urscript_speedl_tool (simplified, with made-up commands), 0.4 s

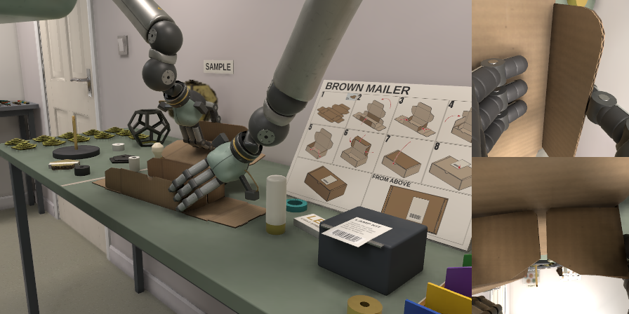R -76 283 886, -59 67 45, -62 -1 -79, 126, tips 0 -80 141, 23 76 146, 0 67 146, -23 67 146. L -65 198 1096, 45 69 57, 42 -73 54, 46, tips 0 35 146, 23 -29 147, 0 -29 147, -23 -29 147. Base. Camera 322, 0 23 97, 100 0 0

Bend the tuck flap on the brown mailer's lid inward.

right: speedl(in_tool([0.000, 0.000, 0.000, 0.00, 0.00, 0.00]), a=5)
right: rq_move(22)
right: set_thumb([0.000, 0.000, 0.000])
right: set_index([0.000, 0.000, 0.000])
right: set_middle([0.000, 0.000, 0.000])
right: set_ring([0.000, 0.000, 0.000])
left: speedl(in_tool([0.000, 0.000, 0.000, 0.00, 0.00, 0.00]), a=5)
left: rq_move(207)
left: set_thumb([0.000, -0.014, -0.004])
left: set_index([0.000, 0.011, -0.004])
left: set_middle([0.000, 0.011, -0.004])
left: set_ring([0.000, 0.009, -0.003])
set_base([0.000, 0.000, 0.000])
